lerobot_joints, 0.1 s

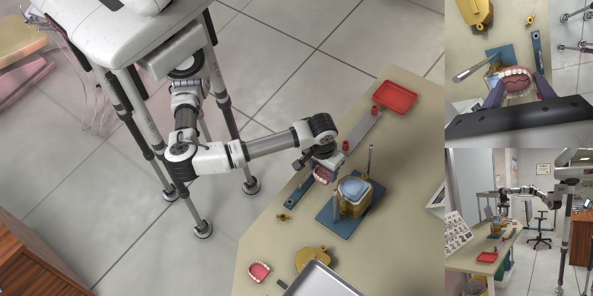R joints 44 106 -86 106 -73 89 -34, 710 87 1005, 1 0 -100, -99 -12 -1, 60. Torso joints 637. Base. Camera 1197 -423 2298, -50 23 -84, 65 74 -18
{"j1.pos": 44.3, "j2.pos": 106.5, "j3.pos": -85.8, "j4.pos": 106.1, "j5.pos": -73.4, "j6.pos": 89.4, "j7.pos": -34.3, "grip.pos": 55, "t1.pos": 637.1, "forward.pos": 0.0, "left.pos": 0.0, "turn_left.pos": 0.0}

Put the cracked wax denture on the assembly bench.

{"j1.pos": 52.8, "j2.pos": 104.5, "j3.pos": -86.2, "j4.pos": 114.1, "j5.pos": -75.0, "j6.pos": 87.4, "j7.pos": -35.1, "grip.pos": 44, "t1.pos": 637.1, "forward.pos": 0.0, "left.pos": -0.1, "turn_left.pos": 0.0}
